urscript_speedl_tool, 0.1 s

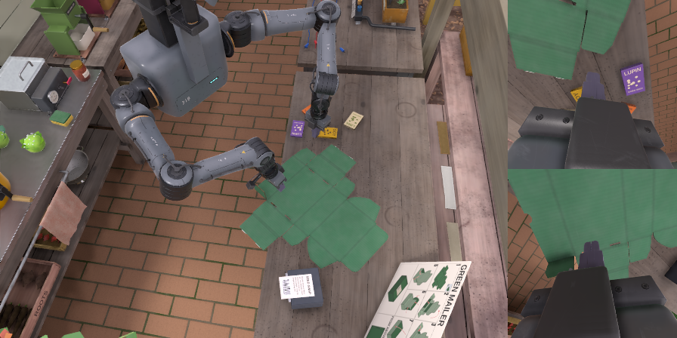R -13 1296 722, 28 96 1, 64 -18 -74, 0. L 144 1300 975, -5 100 -3, -73 -1 68, 0. Base. Camera 1408, -8 85 53, 100 9 0

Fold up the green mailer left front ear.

speedl(in_tool([0.024, -0.022, 0.128, 0.17, 0.11, -0.05]), a=5) # right
rq_move(241) # right
speedl(in_tool([-0.036, -0.009, 0.122, 0.04, -0.13, 0.18]), a=5) # left
rq_move(254) # left
set_base([0.000, 0.000, 0.00])
